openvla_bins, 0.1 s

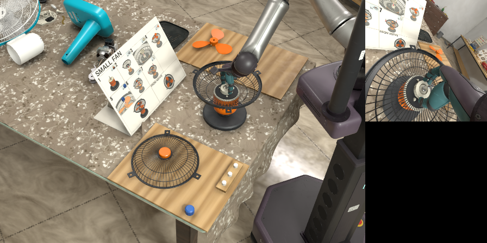R 173 -135 1795, 0 68 73, -22 -71 67, 41, tips 13 17 124, 23 74 126, 5 73 125, -10 42 56, -22 42 51. Base. Camera 1391, -1 -68 -74

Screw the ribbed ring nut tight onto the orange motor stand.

128 128 128 128 155 157 70 128 128 128 128 128 128 128 128 128 128 128 128 128 128 128 128 128 128
